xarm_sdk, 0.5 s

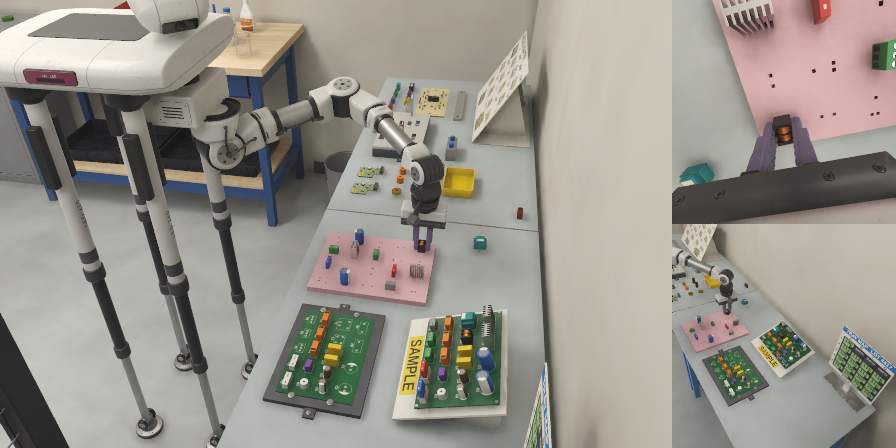R 777 -24 17, -1 0 -100, -100 0 1, 20. Base. Camera 885 -1240 952, -22 78 -58, 97 24 -4
arm.set_servo_cartesian([777.1, -24.2, 17.1, 179.6, -0.2, -89.8])
arm.set_gripper_position(152)
base.move(0.0, 0.0, 0.0)

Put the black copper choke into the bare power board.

arm.set_servo_cartesian([755.7, -79.1, 81.1, 179.6, -0.2, -90.2])
arm.set_gripper_position(74)
